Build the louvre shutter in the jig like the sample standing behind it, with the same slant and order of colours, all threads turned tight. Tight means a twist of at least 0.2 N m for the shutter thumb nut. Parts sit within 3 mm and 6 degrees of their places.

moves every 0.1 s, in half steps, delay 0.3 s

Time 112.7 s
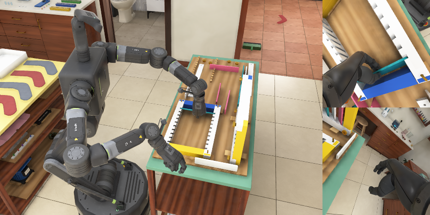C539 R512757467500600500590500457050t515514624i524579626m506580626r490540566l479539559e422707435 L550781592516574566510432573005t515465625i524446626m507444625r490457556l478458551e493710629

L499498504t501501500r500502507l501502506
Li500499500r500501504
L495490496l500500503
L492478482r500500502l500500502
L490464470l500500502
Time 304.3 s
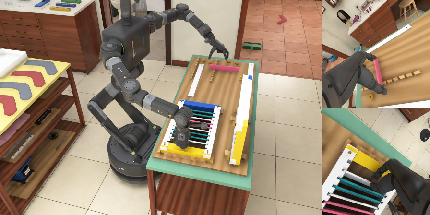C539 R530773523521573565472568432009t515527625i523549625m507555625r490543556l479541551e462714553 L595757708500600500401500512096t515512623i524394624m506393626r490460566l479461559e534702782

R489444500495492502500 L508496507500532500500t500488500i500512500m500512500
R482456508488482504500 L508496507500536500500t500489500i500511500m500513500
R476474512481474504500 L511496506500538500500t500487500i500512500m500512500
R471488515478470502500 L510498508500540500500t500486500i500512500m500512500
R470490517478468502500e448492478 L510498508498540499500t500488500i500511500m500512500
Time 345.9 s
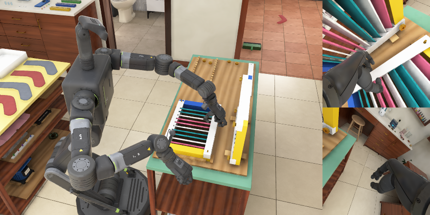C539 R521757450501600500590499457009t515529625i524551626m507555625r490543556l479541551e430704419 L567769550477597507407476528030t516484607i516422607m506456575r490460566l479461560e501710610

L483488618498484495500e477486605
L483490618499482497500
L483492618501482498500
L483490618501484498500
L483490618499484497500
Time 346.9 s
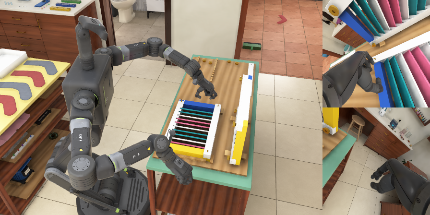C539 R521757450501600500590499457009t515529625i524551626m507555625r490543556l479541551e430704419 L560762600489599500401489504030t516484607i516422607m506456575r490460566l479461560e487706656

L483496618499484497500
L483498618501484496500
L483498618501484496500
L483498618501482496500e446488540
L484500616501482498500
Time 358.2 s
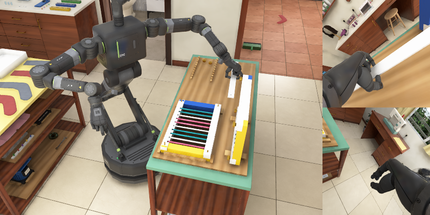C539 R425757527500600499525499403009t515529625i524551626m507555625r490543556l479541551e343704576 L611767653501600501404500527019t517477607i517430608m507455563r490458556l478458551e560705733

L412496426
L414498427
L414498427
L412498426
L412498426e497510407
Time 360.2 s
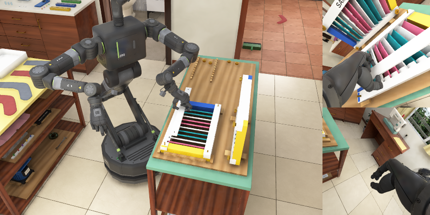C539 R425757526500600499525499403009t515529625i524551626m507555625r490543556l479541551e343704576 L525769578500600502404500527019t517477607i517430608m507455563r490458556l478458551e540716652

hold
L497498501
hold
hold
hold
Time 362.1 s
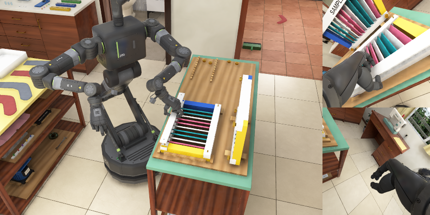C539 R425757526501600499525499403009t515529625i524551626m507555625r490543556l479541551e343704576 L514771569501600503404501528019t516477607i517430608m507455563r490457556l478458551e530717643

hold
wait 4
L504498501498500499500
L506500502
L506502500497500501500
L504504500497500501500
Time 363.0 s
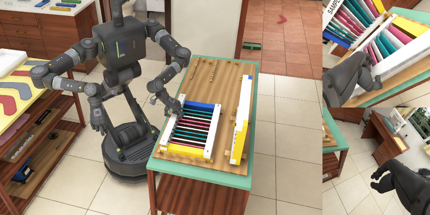C539 R425757526501600499525499403009t515529625i524551626m507555625r490543556l479541551e343704576 L515773568502600503404501529019t516477607i517430608m507455563r490457556l478458550e529718643

L504502501
L503502503
L501500503
L499500504
L497500503
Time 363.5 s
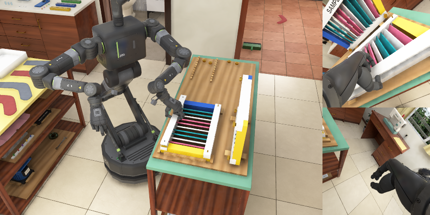C539 R425757526501600499525499403009t515529625i524551626m507555625r490543556l479541551e343704576 L516774568502600502404501529019t516477607i517430608m507455563r490457556l478458550e530718644

L497502503
hold
L499502504500498500500
L499500504
L496500505500498500500
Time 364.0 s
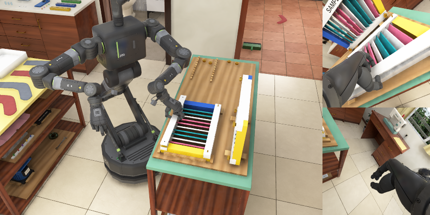C539 R425757526501600499525499403009t515529625i524551626m507555625r490543556l479541551e343704576 L516775568502600502404501529019t516477607i517430608m507455563r490457556l478458550e530719644

L497500503498498499500
L497502503498496499500
L499506504
L499508504
hold
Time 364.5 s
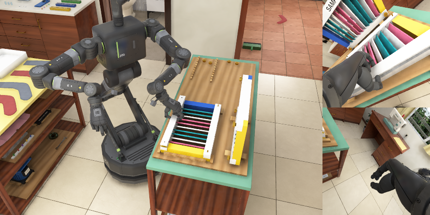C539 R425757526501600499525499403009t515529625i524551626m507555625r490543556l479541551e343704576 L515776568502600501404501527019t516477607i517430608m507455563r490457556l478458550e529719643

hold
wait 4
Lt501495499
hold
hold
L501494503
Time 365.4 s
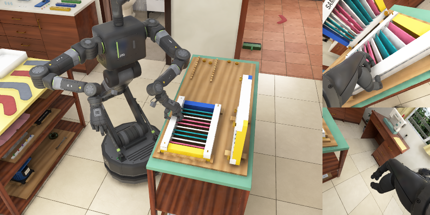C539 R425757526501600499525499403009t515529625i524551626m507555625r490543556l479541551e343704576 L515777568502600501403502526019t516477607i517430608m507455563r490457556l478458550e529720643

L501490503497500501500
L501486503
L501488503
hold
hold
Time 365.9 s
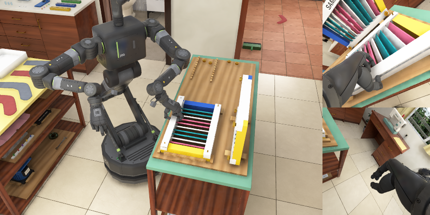C539 R425757526501600499525499403009t515529625i524551626m507555625r490543556l479541551e343704576 L515777568502600501403502526019t517477607i517431608m507455563r490457556l478458550e529720643

L499496502
hold
hold
hold
hold
L501498503499500502500
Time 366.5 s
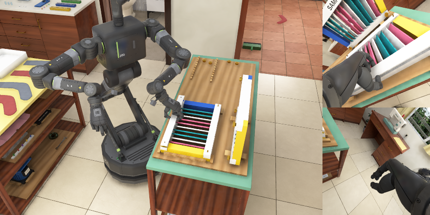C539 R425757526501600499525499403009t515529625i524551626m507555625r490543556l479541551e343704576 L515775568502600500403501526019t517477607i517431608m507455563r490457556l478458550e529720643

L503500503
L503502503499500504500
L503502503
L503502503499502502500
hold
L501500503
L499500502
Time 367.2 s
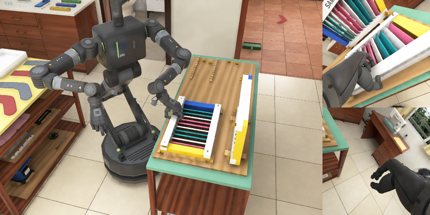C539 R425757526501600499525499403009t515529625i524551626m507555625r490543556l479541551e343704576 L515776568500600500403500526019t517477607i517431608m507455563r490457556l478458550e530720644

L499502502
L499502502
hold
hold
hold
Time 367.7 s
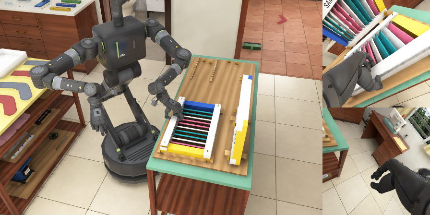C539 R425757526501600499525499403009t515529625i524551626m507555625r490543556l479541551e343704576 L515777568499600500404500527019t517477607i517431608m507455563r490457556l478458550e530721644

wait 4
L499506504
L499512504e498502499
L499514504e498502499
L501510503498498499500
hold
hold
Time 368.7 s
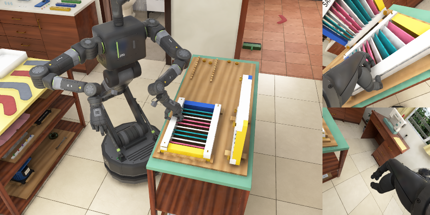C539 R425757526501600499525499403009t515529625i524551626m507555625r490543556l479541551e343704576 L515779568499600500404499527019t517477607i517431608m507455563r490457556l478458550e530721644

hold
hold
hold
hold
hold
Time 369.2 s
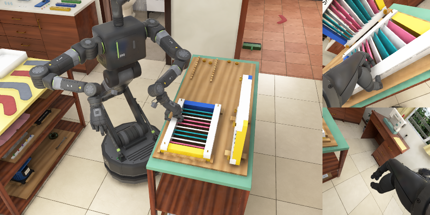C539 R425757526501600499525499403009t515529625i524551626m507555625r490543556l479541551e343704576 L515780568500600499403500526019t517477607i517431608m507455563r490457556l478458550e530722644

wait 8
Lt501497499i501504499
Lt500499500i500501500
Lt500501500i500499500
Lt500502500i500498500
Lt500503500i500498500
Lt499503500i499497500
Lt499506501i499493500m500501504r500501502l500501501
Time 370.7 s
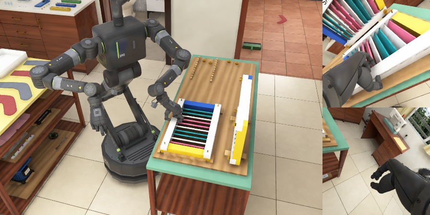C539 R425757526501600499525499403009t515529625i524551626m507555625r490543556l479541551e343704576 L515780568500600499403500526020t517478607i517430608m507455563r490457556l478458550e530722644

Lt499504500m500502507r500502506l501502505
L499498504m500502507r500501504l500502504
Lm500500506r500501507l501501506
L499500502499500497500m500499504l500501504
L501500503497500490500m500499503r500501505l501501504
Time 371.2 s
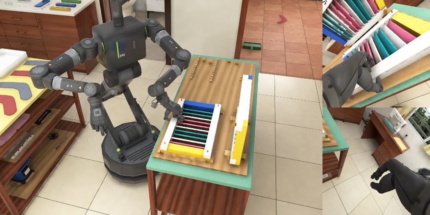C539 R425757526501600499525499403009t515529625i524551626m507555625r490543556l479541551e343704576 L515780568500600499403500526029t516484608i516423608m507456567r490458558l478459552e530722644

L499502502496500481500r500500502l500500502
L499502504494500472500m500500501
L497504501491500467500
L497504503492502465500
L501502503494500472500
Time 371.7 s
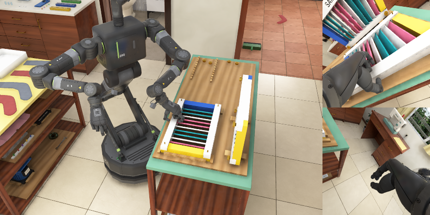C539 R425757526501600499525499403009t515529625i524551626m507555625r490543556l479541551e343704576 L515781568506600498404506526030t516484607i516422608m507456573r490460565l479461559e529722644

L504500501494500481500e482518495
L509500499498500489500
L511500500500500496500
L511498500
hold
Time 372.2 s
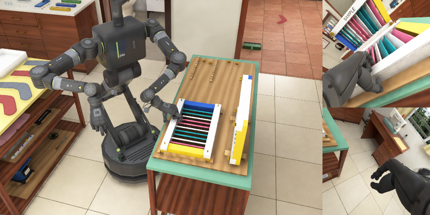C539 R425757526501600499525499403009t515529625i524551626m507555625r490543556l479541551e343704576 L516782568530595492408531525030t516484607i516422608m507456574r490459566l478461559e523724641

L501498503
L492498505e493512502
L487500506e491516501
hold
hold
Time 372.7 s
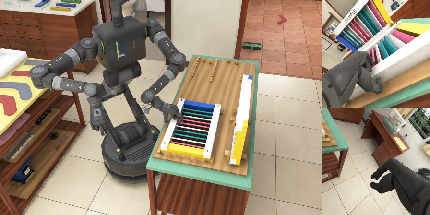C539 R425757526501600499525499403009t515529625i524551626m507555625r490543556l479541551e343704576 L517782568532594492409533525031t516485607i516422608m507456574r490459566l478461559e523725641

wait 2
Ri500503500m500502500r500499502l500500501
Rt500502500i500507500r500497503l500499503
Rt500500499i500508500m500503500r500496505
Rt500494500i500510499m500508500r500499506l501498505
Rt500488500i500512500m500513500r500500505l500499503
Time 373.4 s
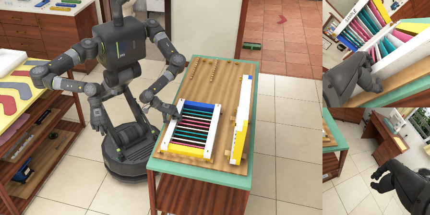C539 R425757526501600499525499403009t515529625i524551626m507555625r490543556l479541551e343704576 L515782568532594492409533525030t516484607i516422608m507456574r490459566l478461559e522727641

Rt500484500i500514500r500500503l500500503
Rt500483500i500516500m500512500r500500502l500500502
Rt500483500i500520500m500514500r500500502
Rt500482500i500521500m500519500
Rt500482499i500517500m500522500l500500501
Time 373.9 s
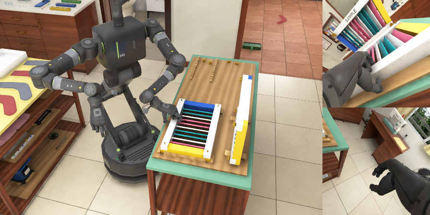C539 R425757526501600499525499403033t515520625i524566626m507568625r490540564l478540557e343704576 L515782568532594492409533525030t516484607i516422608m507456574r490459566l478461559e522727641

Rt500485498i500517499m500522499r500500501
Rt500491498i500515498m500518499
hold
Rt500500501i500501500m499500500
R512496507500496500500t500511501i500490501m500490500 L501486503
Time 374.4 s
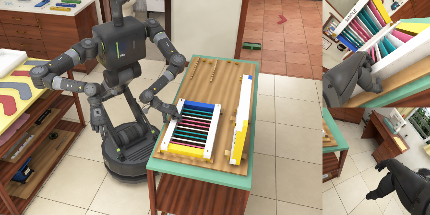C539 R425757526501600499525499403089t515492624i524596626m507596626r490540566l478539559e343704576 L515782568532594492409533525030t516484607i516422608m507456574r490459566l478461559e522727641

R531496514500492500500t500517501i500484501m500487500 L501468503
R559496525500486500500t500511501m500487500 L501452503500500504500
R584496532500480500500t500507501i500489500m500487501 L501446503503500510500
R599496538500476500500i500488500m500488500 L503448503503500514500
R605496540500474500500t500501498i500488500m500488500 L504456506504500519500
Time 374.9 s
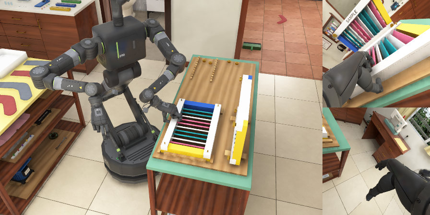C539 R427757527501600500528500404085t515496624i524595626m506597625r490540566l478540559e344704575 L515780568532594492409533525030t516484607i516422608m507456574r490459566l478461559e523726641

R608496543500472500500t500506499i500490500m500490500e575512464 L517462522506502519500
R608498543498472499500t500508499i500495500m500495500e579508468 L538468546506504517500
R608500543498474499500t500510500m500496500 L559476569504506512500e580484565
R608502543500474500500t500511500 L571482583501508509500e587488580
R607500540500474500500t500503500i500497500m500496500r500500499 L574486586502508507500e582490589
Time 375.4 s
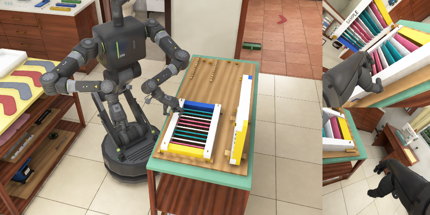C539 R451757536500600500546500411057t515506625i524577625m506578625r490540566l478540559e360708566 L516769569520598495406521527030t516484607i516422608m507456574r490459566l478461559e529721643

R607502540500472500500t500501500i500499500m500499500r499500500 L576486587502510505500e575490597
R607504540501472498500t500501500r499500500 L576486587502510505500e568486603
R606506542501472498500t500503500i500501500m500502500r500500501 L576488589502508505500e561484609
R608506543498474499500m500501500 L576488589502508505500e552482612
R606506542498474499500t500502500 L574486586502508505500e542480614
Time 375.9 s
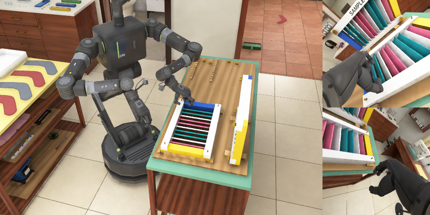C539 R477758545500600500565500424042t515516625i524573625m506573625r490540566l478540559e382711560 L533764588512599496407513533030t516484607i516422608m507456574r490459566l478461559e549718664

R607508540500474500500 L574488586502508505500e534482620
R605510540501474498500 L574488588502508505500e525478621
R605510540499472497500 L574488586502508505500e516476622
R605512540499472497500 L574486586502508505500e507472618
R603514539500474500500 L573486585503510503500
